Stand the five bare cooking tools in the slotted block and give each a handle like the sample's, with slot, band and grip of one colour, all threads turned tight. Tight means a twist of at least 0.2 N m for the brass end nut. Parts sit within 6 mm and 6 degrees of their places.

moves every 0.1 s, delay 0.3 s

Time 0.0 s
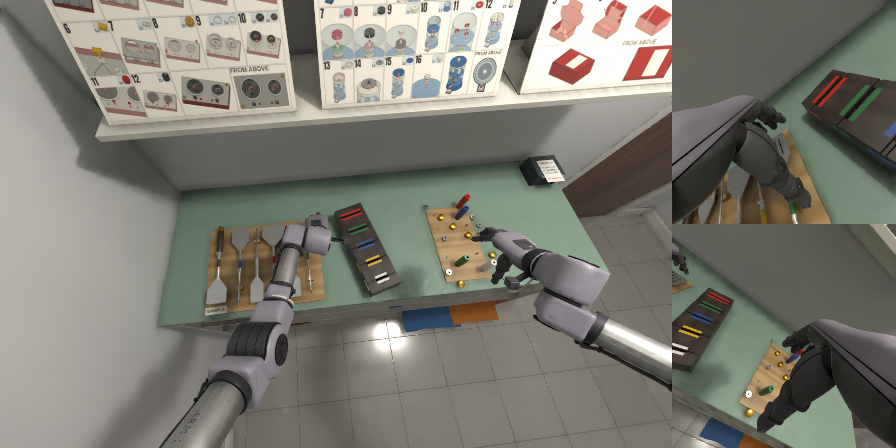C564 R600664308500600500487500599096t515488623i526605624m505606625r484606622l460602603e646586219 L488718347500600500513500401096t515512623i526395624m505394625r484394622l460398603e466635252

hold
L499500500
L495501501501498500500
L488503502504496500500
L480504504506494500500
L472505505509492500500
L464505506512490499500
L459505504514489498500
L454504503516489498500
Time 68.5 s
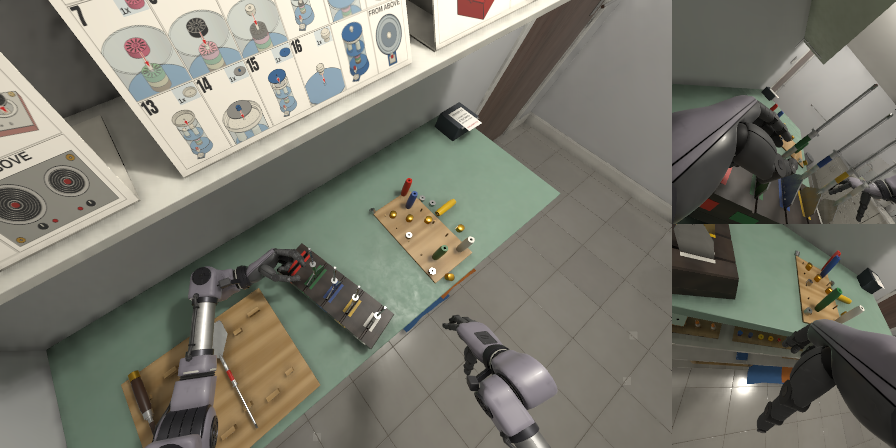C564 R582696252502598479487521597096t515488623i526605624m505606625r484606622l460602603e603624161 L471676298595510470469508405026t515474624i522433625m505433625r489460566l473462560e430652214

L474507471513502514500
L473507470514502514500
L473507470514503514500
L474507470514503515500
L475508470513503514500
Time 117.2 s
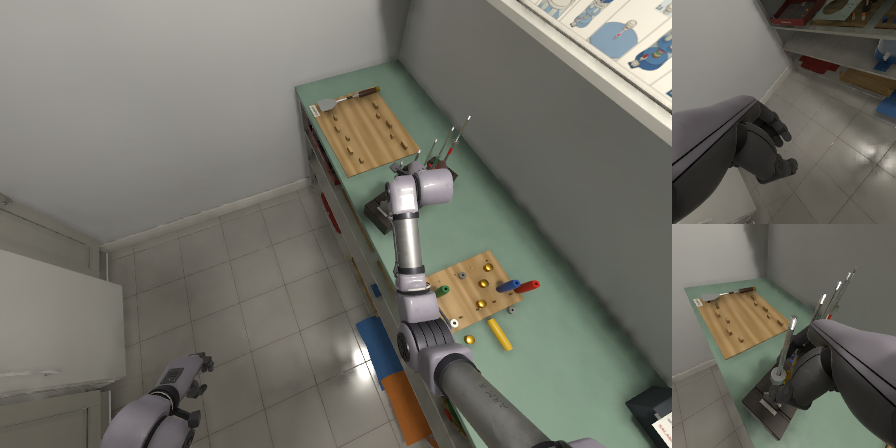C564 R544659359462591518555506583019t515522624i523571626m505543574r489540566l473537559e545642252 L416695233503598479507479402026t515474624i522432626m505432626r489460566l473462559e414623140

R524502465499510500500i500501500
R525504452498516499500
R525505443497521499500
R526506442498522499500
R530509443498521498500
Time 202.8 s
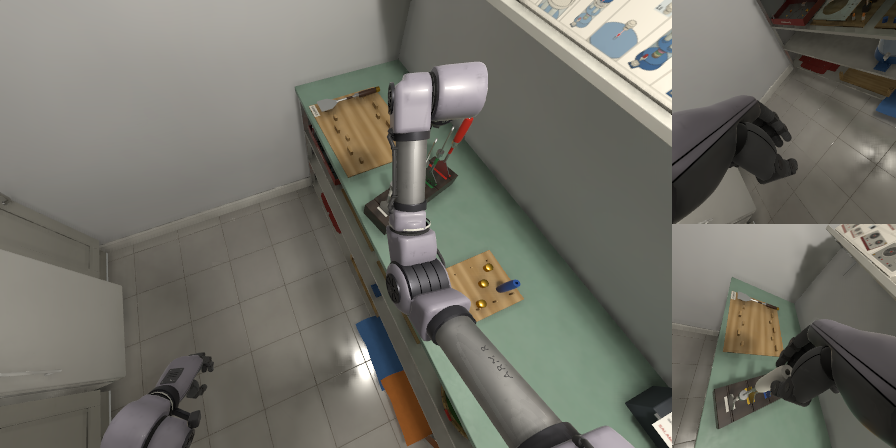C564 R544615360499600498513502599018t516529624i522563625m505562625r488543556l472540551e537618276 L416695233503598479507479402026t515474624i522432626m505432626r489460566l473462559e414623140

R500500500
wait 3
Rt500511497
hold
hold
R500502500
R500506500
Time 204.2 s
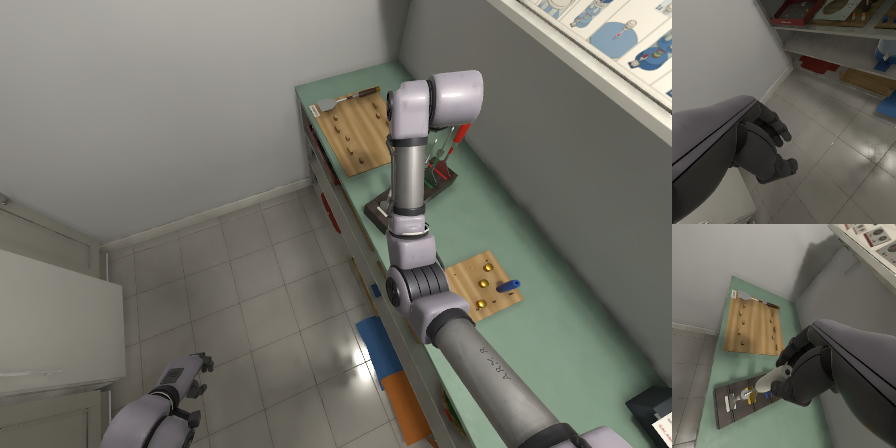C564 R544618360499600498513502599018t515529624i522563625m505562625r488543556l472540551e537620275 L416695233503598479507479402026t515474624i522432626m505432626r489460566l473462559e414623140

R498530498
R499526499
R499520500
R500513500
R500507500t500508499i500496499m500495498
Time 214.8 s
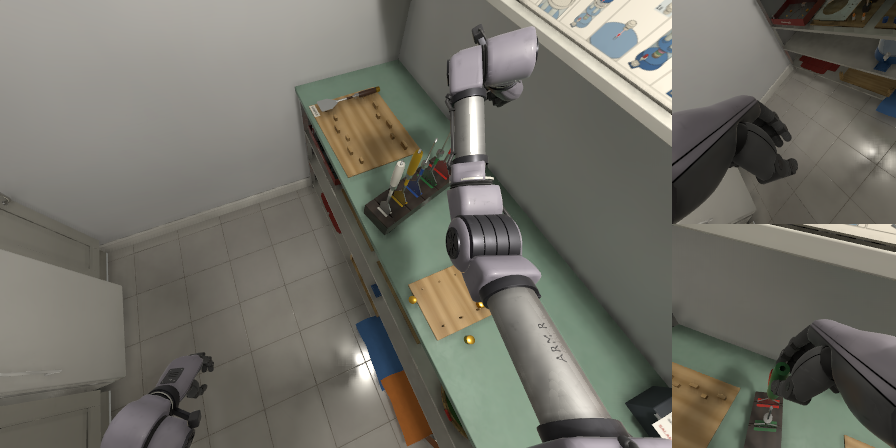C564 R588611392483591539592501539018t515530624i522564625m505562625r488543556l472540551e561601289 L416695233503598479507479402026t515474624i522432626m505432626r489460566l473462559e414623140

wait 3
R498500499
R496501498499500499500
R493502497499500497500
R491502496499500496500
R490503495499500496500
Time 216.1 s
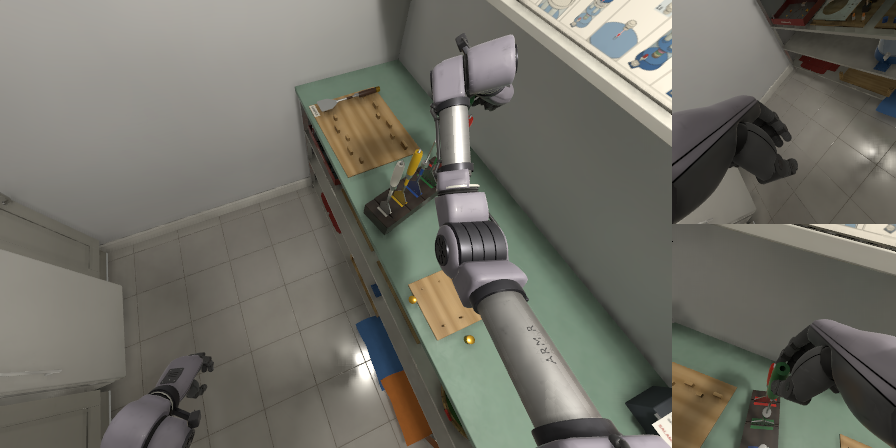C564 R583613389489592538592495539018t515530624i522564625m505562625r488543556l472540551e557605288 L416695233503598479507479402026t515474624i522432626m505432626r489460566l473462559e414623140

R500504500
R500504500t502517495m500490495
hold
R500501500
hold
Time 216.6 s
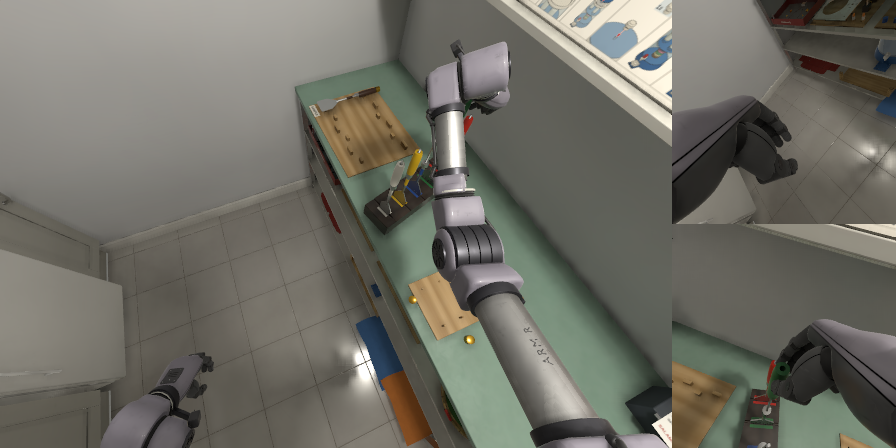C564 R583615389490592537592495539018t515530624i522564625m505562625r488543556l472540551e556607287 L416695233503598479507479402026t515474624i522432626m505432626r489460566l473462559e414623140

R500501500t501511497i500494498m500492497
hold
R500500500
hold
hold
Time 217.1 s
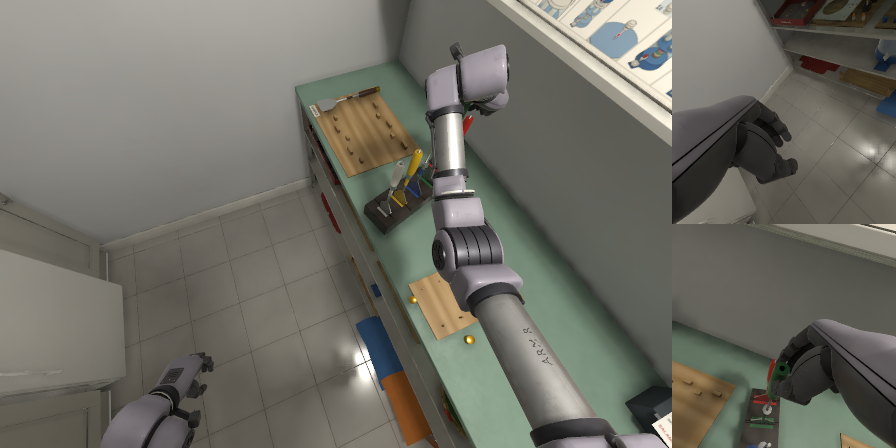C564 R583616389490592538592495539019t515529624i522564625m505562625r488543556l472540551e556607287 L416695233503598479507479402026t515474624i522432626m505432626r489460566l473462559e414623140

R500502500
R500506500
R500513500
R501519501
R502525501
R502528502
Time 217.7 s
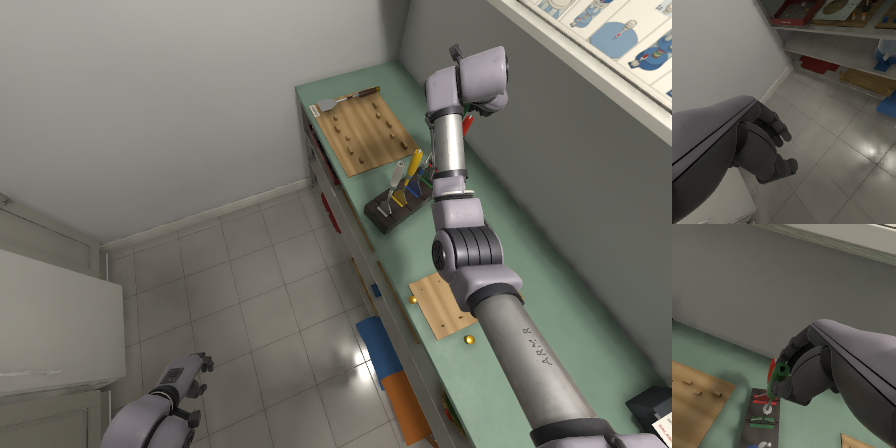C564 R583617389490592538592495539019t515529624i522564625m505562625r488543556l472540551e556608286 L416695233503598479507479402026t515474624i522432626m505432626r489460566l473462559e414623140

R502531501
R502530501
R502526501
R502519501
R501512501
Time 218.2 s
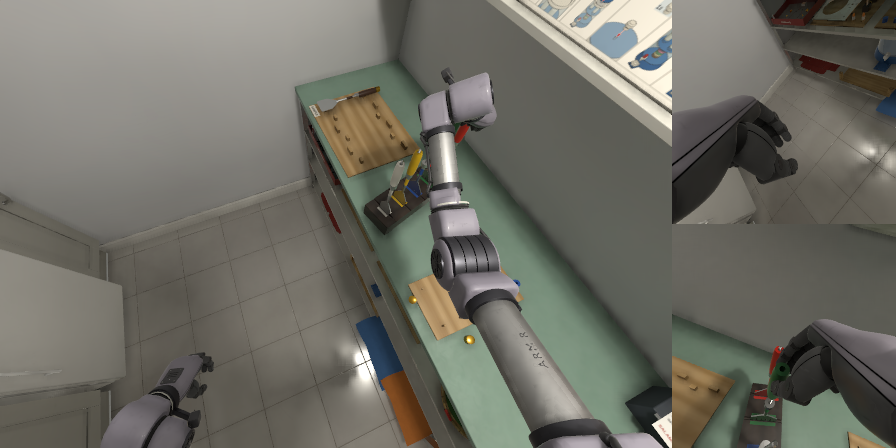C564 R583630389490592537592495539019t515529624i522564625m505562625r488543556l472540551e557612284 L416695233503598479507479402026t515474624i522432626m505432626r489460566l473462559e414623140

R500507500t501509498i500496499m500494498
R500503500t500503499i500499499m500498499
Rt500499500i500501500m500501500
hold
Rt500499500i500501500m500501500
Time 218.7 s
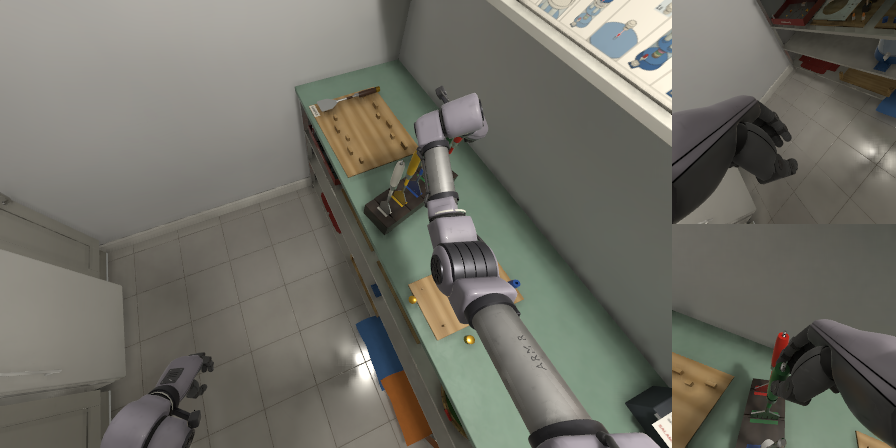C564 R584640390490592537592495539019t515529624i522564625m505562625r488543556l472540551e558615282 L416695233503598479507479402026t515474624i522432626m505432626r489460566l473462559e414623140

Rt500499500i500501500m500501500
Rt500497500i500503500m500503500
Rt500494500i501506500m500508500r500499503l500499502
Rt500494500i501507500m500509500r500498506l501498505
Rm500507500r500498508l501497506
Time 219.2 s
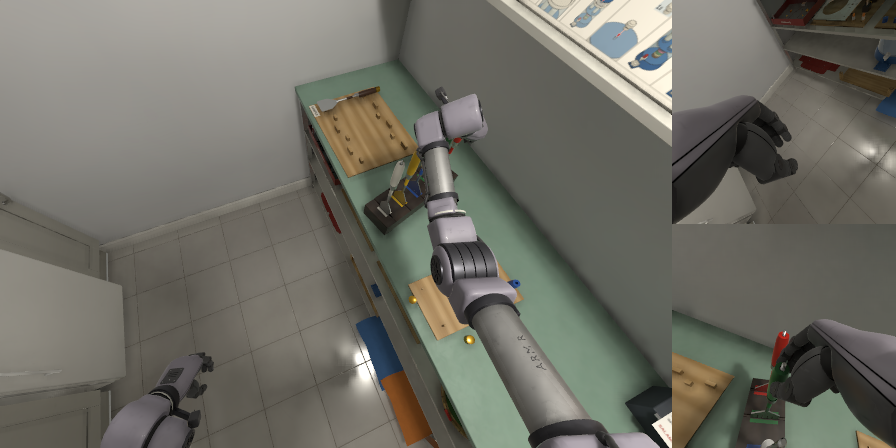C564 R584640390490592538592495539023t515527625i522566625m505564625r488543556l472540551e558615282 L416695233503598479507479402026t515474624i522432626m505432626r489460566l473462559e414623140

Rl500499505
Rr500499504l500500504
hold
Rr500500502
hold
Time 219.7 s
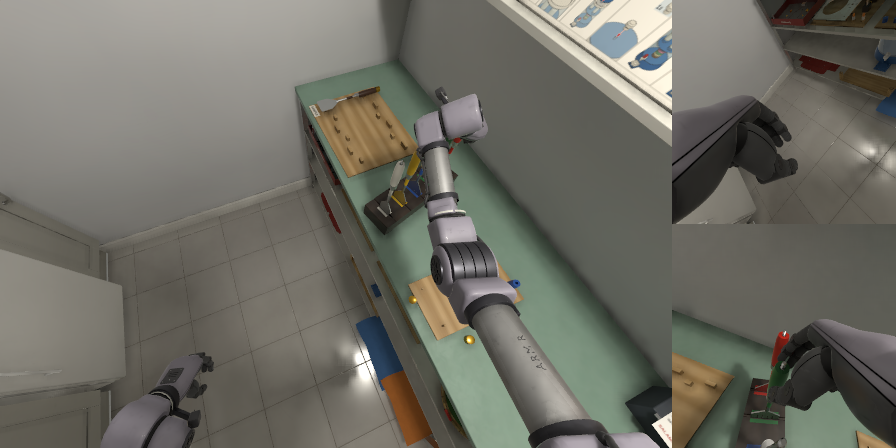C564 R584640390490592538592495539037t515521625i523573625m505573625r489540564l473537557e558615282 L416695233503598479507479402026t515474624i522432626m505432626r489460566l473462559e414623140

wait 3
R500495500
R500489500
R501481498
R503479493499501500500t500499500i500501500m500501500
R510491480497502500500
R517507466495503500500m500501500
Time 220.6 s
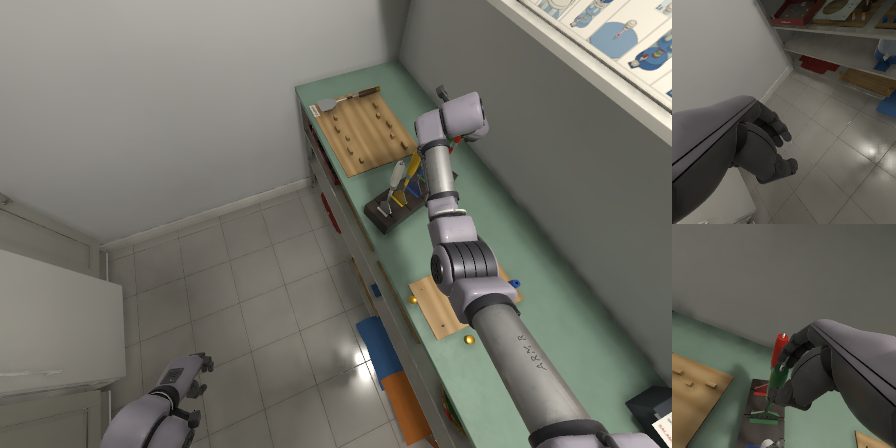C564 R584638390490592538592495539038t515520625i523573625m505573625r489540566l473538559e558614283 L416695233503598479507479402026t515474624i522432626m505432626r489460566l473462559e414623140

R522520455494503499500
R522523452494504499500
R523525452494504499500
R524525451494504499500
R524525451494504500500
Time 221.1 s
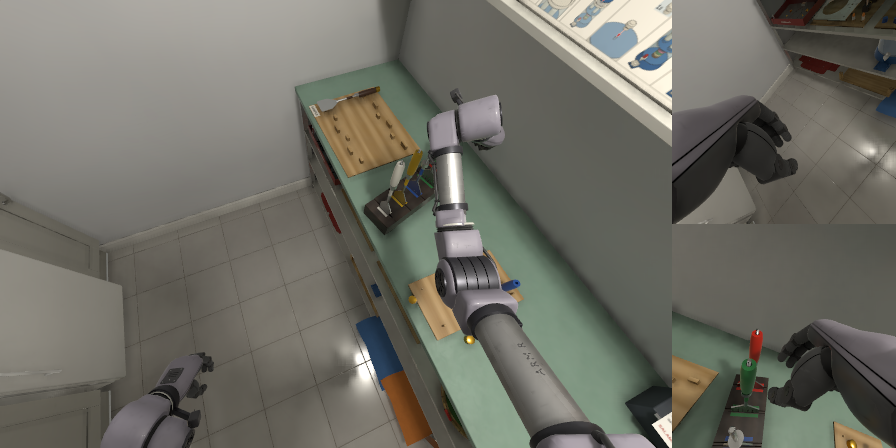C564 R591636376492594533593496535039t515519625i523574625m505574626r489540566l473538559e562623276 L416695233503598479507479402026t515474624i522432626m505432626r489460566l473462559e413623140

R524525450493504500500
R524526450493504499500
R523525452494504499500
R524526451494505499500
R524525451493504500500
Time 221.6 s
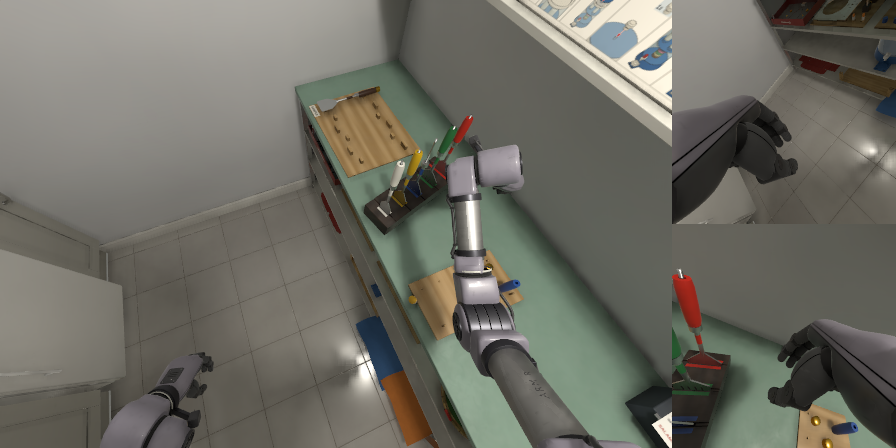C564 R603649350495597523596498529040t515519625i523574625m505574626r489540566l473538559e574638258 L416695233503598479507479402026t515474624i522432626m505432626r489460566l473462559e413623140

R524524451493504500500
R524524451494504499500
R523525452494504499500
R523525451493504500500
R523523454494504500500
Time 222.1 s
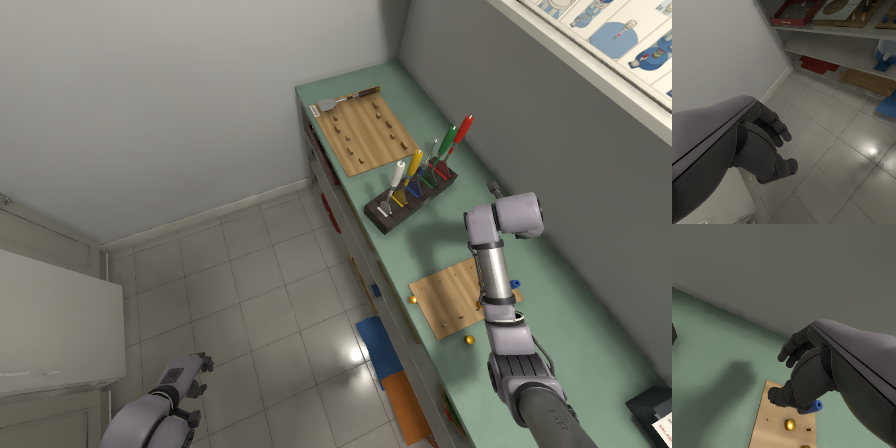C564 R616663324498599513598500521040t515519625i523574625m505574626r489540566l473538559e590645235 L416695233503598479507479402026t515474624i522432626m505432626r489460566l473462559e413623140

R521521458495504499500
R515516468496503500500
R509510480497502500500
R505505491
R502502497499500500500
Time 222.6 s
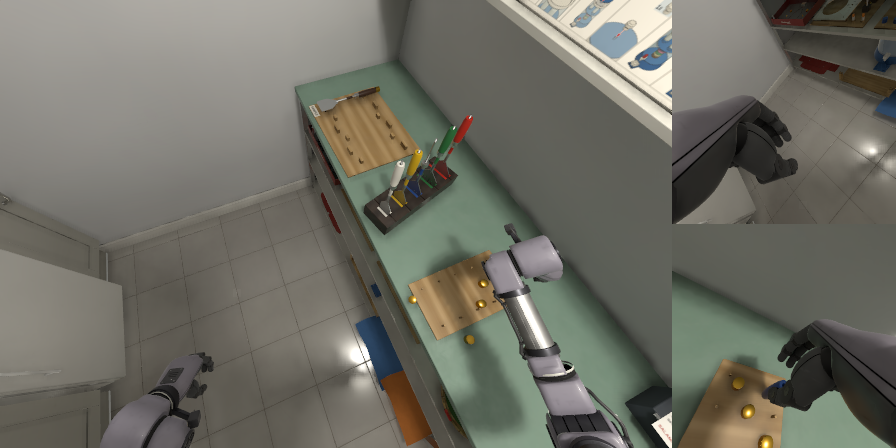C564 R628675299500600503599500514040t515519625i523574625m505574626r489540566l473538559e608639212 L416695233503598479507479402026t515474624i522432626m505432626r489460566l473462559e413623140

R500500500
hold
hold
hold
hold
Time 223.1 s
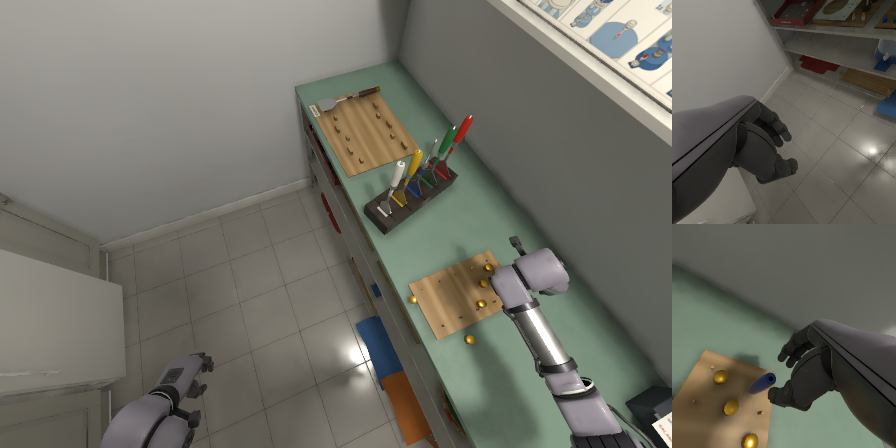C564 R630678293500600500599500512040t515519625i523574625m505574626r489540566l473538559e613636207 L416695233503598479507479402026t515474624i522432626m505432626r489460566l473462559e414623140

R501503500
R501508500
R502514500
R503519501
R503520501
R502519500t500502500i500499500m500498500
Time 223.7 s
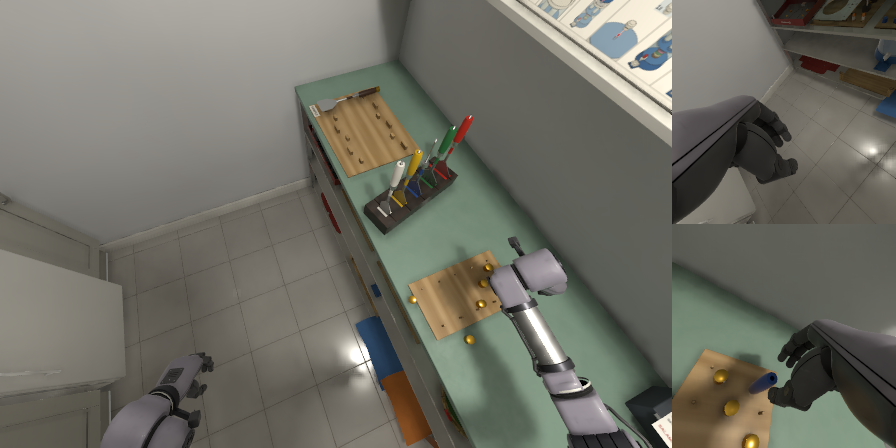C564 R631680293500600500599500512040t515519625i523574625m505574626r489540566l473538559e612637207 L416695233503598479507479402026t515474624i522432626m505432626r489460566l473462559e414623140

R501515500t500506500i500495500m500495500
R500512500m500495500
R500508500t500505500i500495500m500494500
R500506500t500505500i500495500m500494500
Rt500504500i500496500m500494500
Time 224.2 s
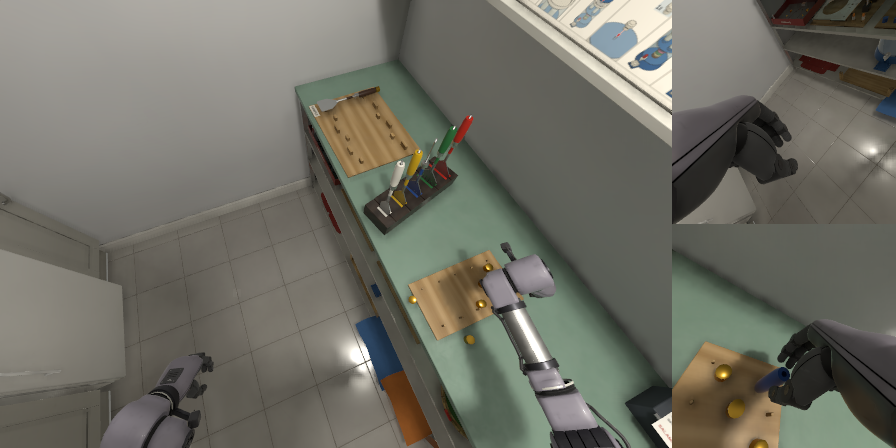C564 R632690293500600500599500512034t515523625i523572625m505571626r489540566l473538559e607640207 L416695233503598479507479402026t515474624i522432626m505432626r489460566l473462559e414623140

Rt500505500i500495500m500494500
Rt500502500i500495500m500497500
Rt500500499i500495500m500500499
Ri500495500
Rt500507499i500499500m500496499
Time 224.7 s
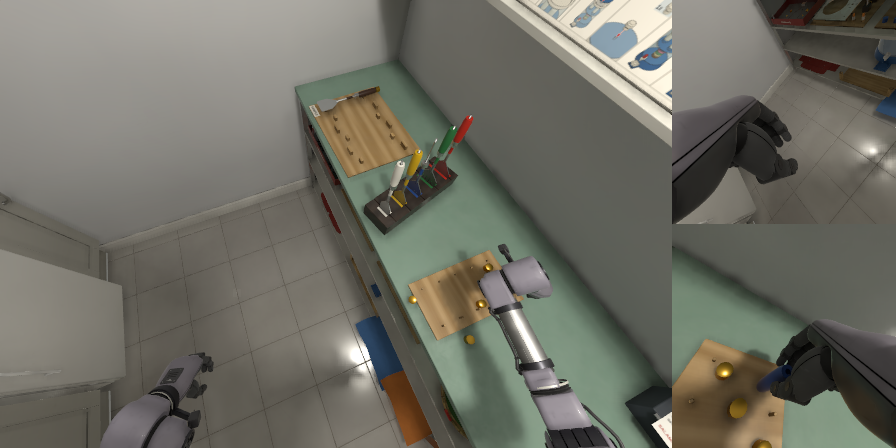C564 R632692293500600500599500513021t515528625i522565625m505564626r489540566l473538559e605641207 L416695233503598479507479402026t515474624i522432626m505432626r489460566l473462559e414623140

Rt501514497i500497498m500493498r500500498l500500498
Rr500500497
Rt501513496i500495498m500493497l500500497
Rm500492497r500500497
R500499500t501513497i499494499r500500497l500500498
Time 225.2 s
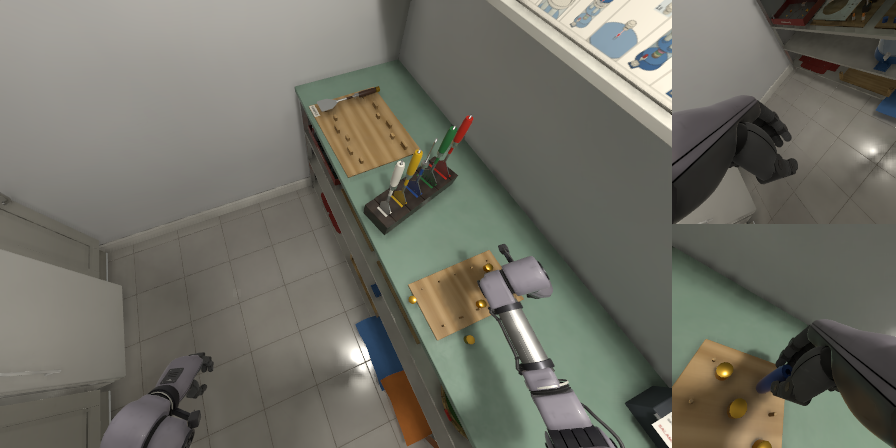C564 R632692293500600500599500512019t515529624i522563625m505563626r489540565l473538558e605641207 L416695233503598479507479402026t515474624i522432626m505432626r489460566l473462559e414623140

R500494500l500500498
R500486501t501514496r500500497l500500498
R499475504500499500500m500492497l500501498
R498465509500497500500i499493498m500491497r500501497l500501498
R494459520499493500500t501515495l500501498
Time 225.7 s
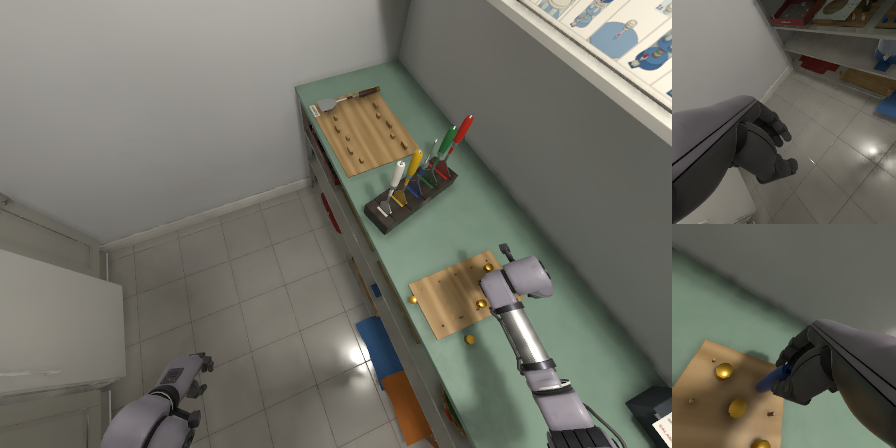C564 R632690293500600500599500512018t515529624i522563625m505563625r489540561l473538555e606641207 L416695233503598479507479402026t515474624i522432626m505432626r489460566l473462559e414623140

R490455531499488500500t502516495i499492497m500490496r500501498l500501498
R487455538500486500500t502517495r500501498
R487455540500485500500l500501499
R486453541500484500500r500501499
R486453542500484500500m500490496
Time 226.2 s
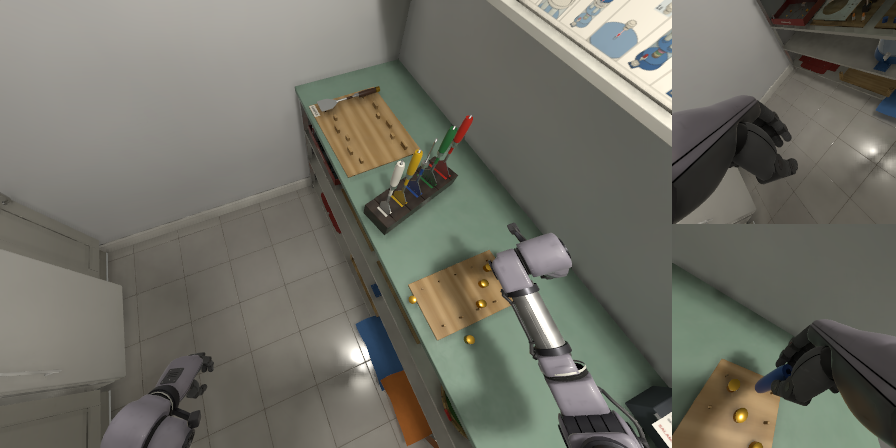C564 R629670303500600500597500525018t515530624i522562625m505563626r488541557l472539552e611637214 L416695233503598479507479402026t515474624i522432626m505432626r489460566l473462559e414623140

R486455541500485500500
R486455541500485500500
R485456540500484500500
R482458541501484500500
R478462541501484500500
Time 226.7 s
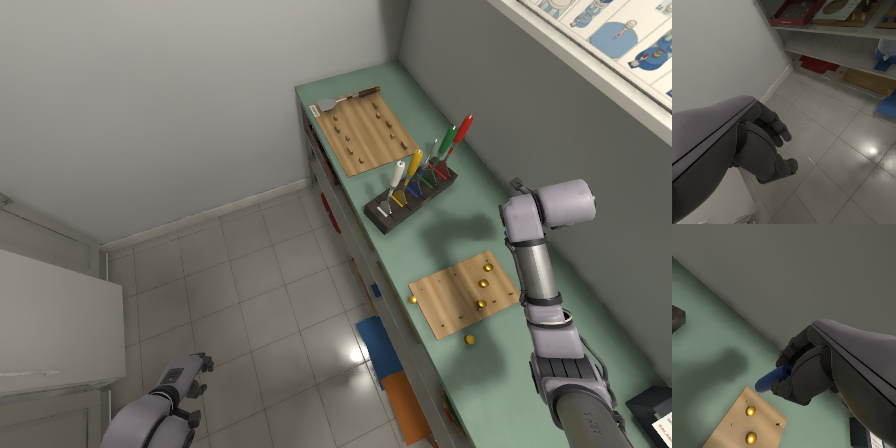C564 R621646325500600499586500551018t515530624i522562625m505563626r488542556l472540551e604636237 L416695233503598479507479402026t515474624i522432626m505432626r489460566l473462559e414623140

R473466541500483500500
R468471540500482500500
R463476539501482500500
R458480540501481500500
R455482541501480500500
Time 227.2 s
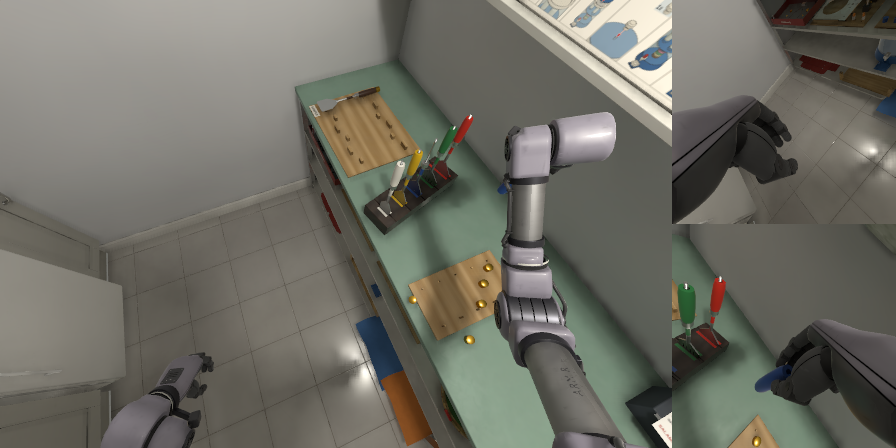C564 R609625347500600499566501575018t515530624i522562625m505563626r488542556l472540551e590629263 L416695233503598479507479402026t515474624i522432626m505432626r489460566l473462559e414623140

R455482540500481500500
R454483540500481500500
R456484538501482500500
R459486535501483500500
R470490526501487500500
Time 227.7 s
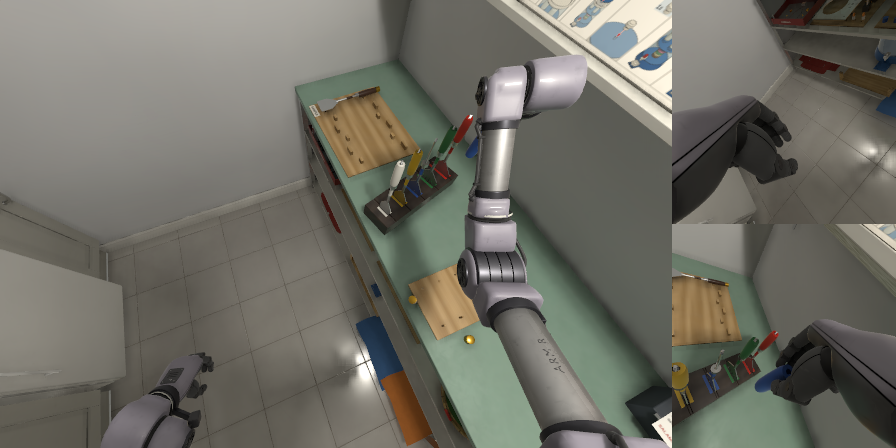C564 R587615368500600499536501593018t515530624i522562625m505563626r488542556l472540551e570616280 L416695233503598479507479402026t515474624i522432626m505432626r489460566l473462559e414623140

R480493517501491500500t501517495m500489495
R491498508
hold
hold
hold
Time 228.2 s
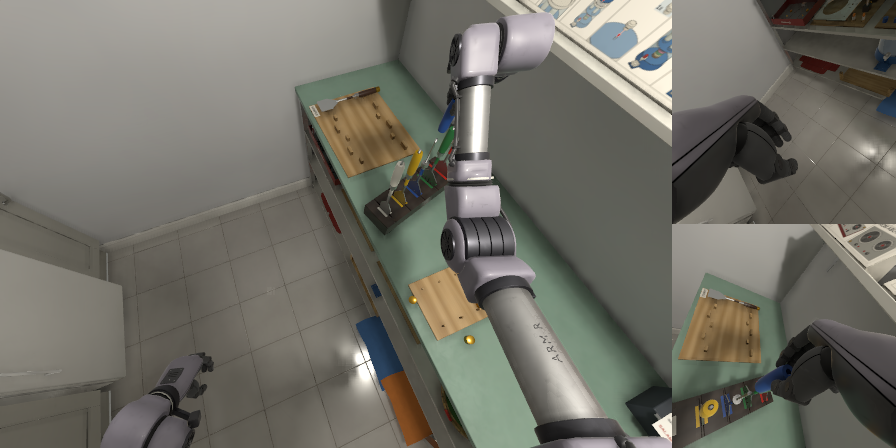C564 R571609382501600499513500599017t515530624i522562625m505563625r488542556l472540551e559602289 L416695233503598479507479402026t515474624i522432626m505432626r489460566l473462559e414623140

hold
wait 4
R500501498
R498503496500500499500
R496506493501500498500
R495508492502500498500
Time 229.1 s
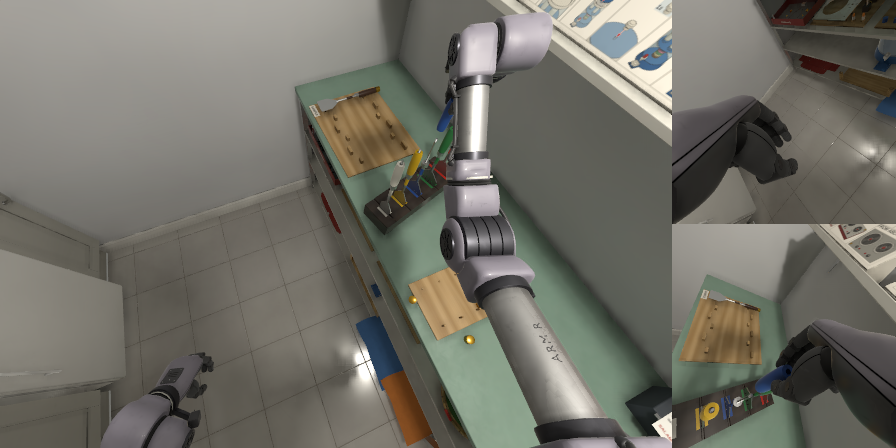C564 R570609382500600500513500599017t515530624i522562625m505562625r488542556l472540551e559601289 L416695233503598479507479402026t515474624i522432626m505432626r489460566l473462559e414623140

R497508492501500498500
R498507495
R499505498500500499500
R499505499
R500505500
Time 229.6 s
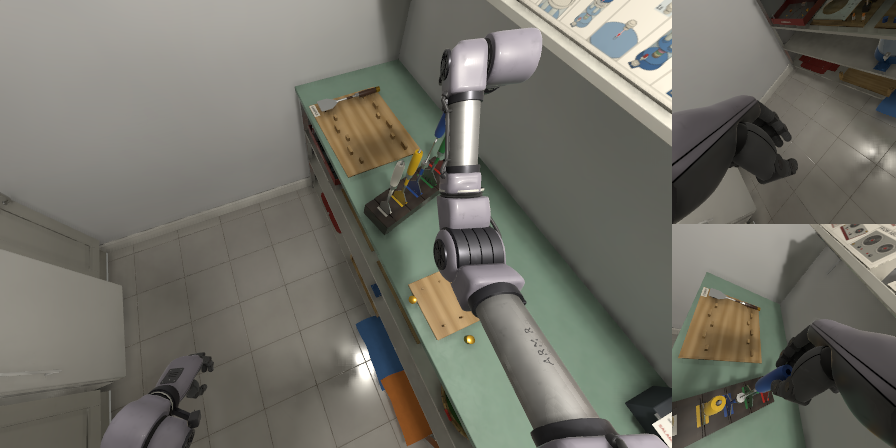C564 R569612379503600502513498599017t515530624i522562625m505562625r488542556l472540551e557607287 L416695233503598479507479403026t515474624i522432626m505432626r489460566l473462559e414623140

R500505500
hold
R500502500
hold
hold
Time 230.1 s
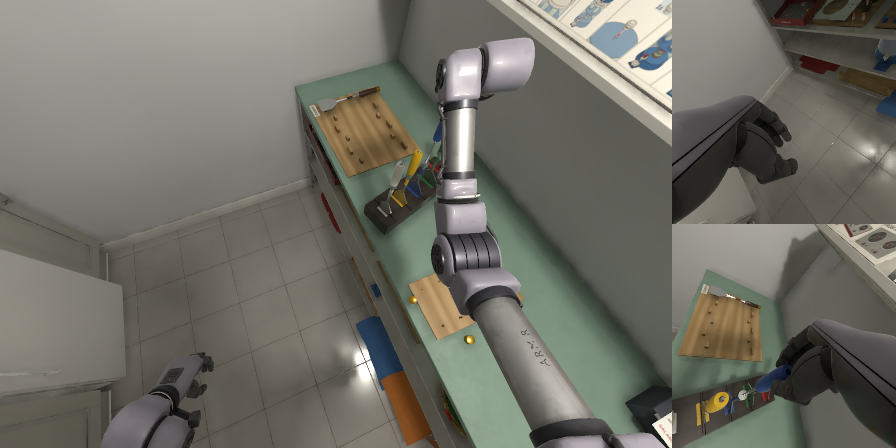C564 R569615378504600502513498599017t515530624i522562625m505562625r488542556l472540551e557610285 L416695233503598479507479402026t515474624i522432626m505432626r489460566l473462559e414623140

hold
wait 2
R500502500
R500506500
R501513500
R501519501
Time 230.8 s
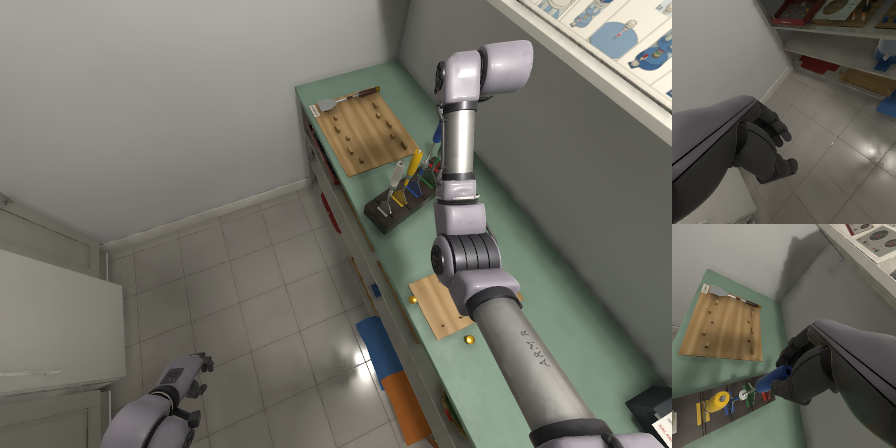C564 R569616378504600502513498599017t515530624i522562625m505562625r488542556l472540551e557610285 L416695233503598479507479402026t515474624i522432626m505432626r489460566l473462559e414623140

R502525502
R502529502
R502531501
R502531501
R502526501
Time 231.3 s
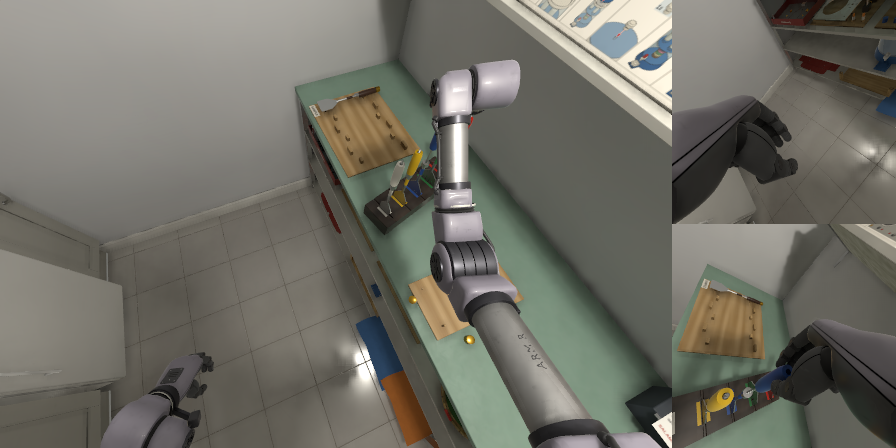C564 R569625379504600502513498599017t515530624i522562625m505562625r488542556l472540551e557613283 L416695233503598479507479402026t515474624i522432626m505432626r489460566l473462559e414623140

R502520501
R501512501501500500500t500517495i500493498m500488494
R500507501t500513497i500495499m500491496
R500503500t500504499i500498500m500497499
Rt501500500i500501500m500501500
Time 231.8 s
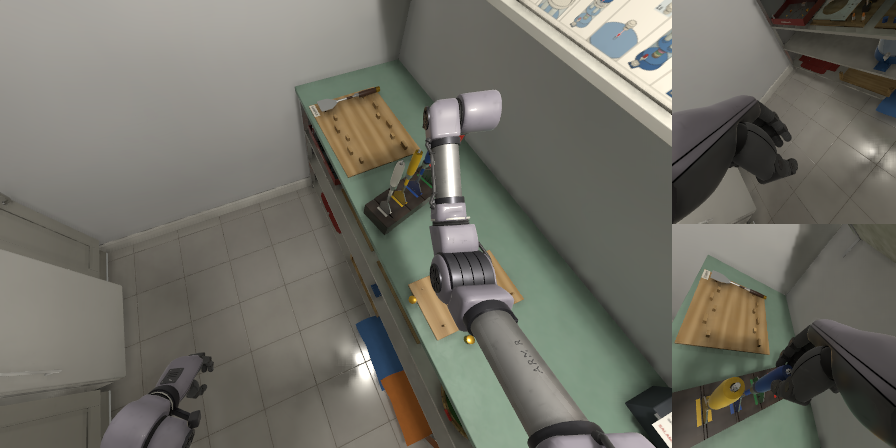C564 R570639380504600502513498599017t515530624i522562625m505562625r488542556l472540551e558619280 L416695233503598479507479402026t515474624i522432626m505432626r489460566l473462559e414623140

Rt501500500
Rt501500500i500501500m500501500
Rt500499500i500501500m500501500
Rt500497500i500503500m500503500
Rt500493500i501508500m500508500r500499503l500499502
Rt500492500i501510500m500509500r500498506l500498505
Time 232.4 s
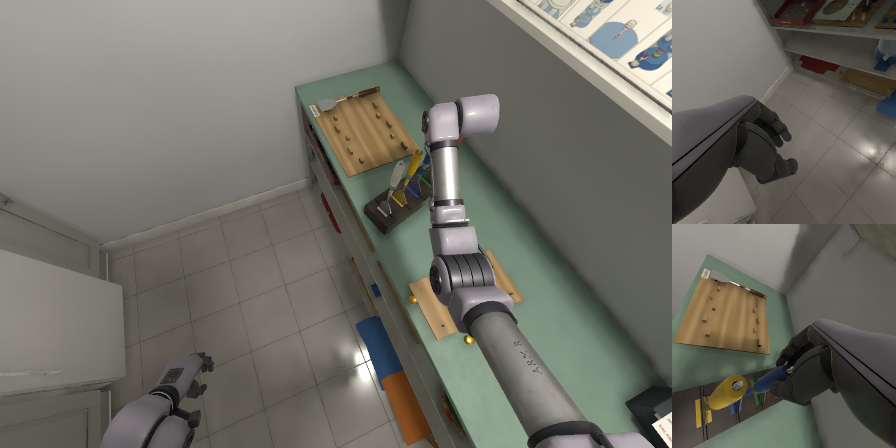C564 R570640380504600502513497599021t515528625i522564625m505564625r488542556l472540551e558620279 L416695233503598479507479402026t515474624i522432626m505432626r489460566l473462559e414623140

Rt500495500i501507500m500506500r500498508l501498506
Rl500499505
Rr500500504l500499504
hold
Rr500500502
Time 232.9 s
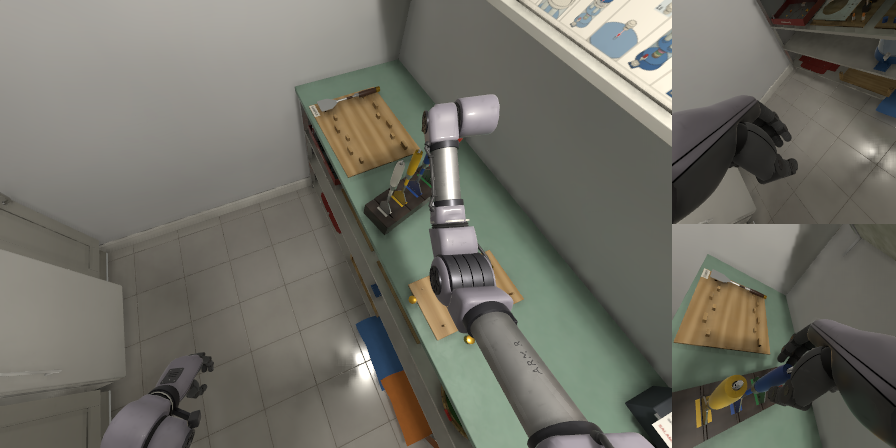C564 R570640380504600502513497599038t515520625i523573625m505573625r489540562l473538556e558620279 L416695233503598479507479402026t515474624i522432626m505432626r489460566l473462559e414623140

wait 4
R500496500
R500490500
R500482501
R500478500
R500481500
